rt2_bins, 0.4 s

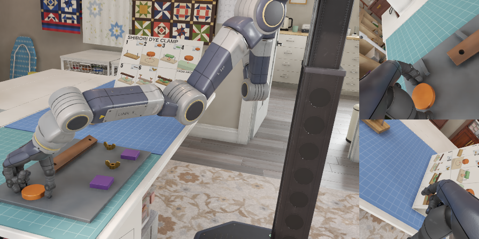R 291 -365 164, 0 0 -100, 100 0 0, 72, tips 15 -12 123, 15 105 124, 6 43 75, -9 40 66, -21 39 60. L 501 580 27, 0 0 -100, -100 0 0, 59, tips 15 -10 124, 23 -84 125, 6 -84 125, -10 -40 66, -22 -39 60. Base. Camera 31 1125 435, 24 -91 -32, -96 -28 6

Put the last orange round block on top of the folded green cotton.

0 128 128 128 128 128 128 64 128 128 128 128 128 128 128 128 128 128 128 128 128 128 128 128 128 128 128 128 128 176 128 122 128 128 133 128 128 133 128 128 128 128 128 128 128 128 128 128
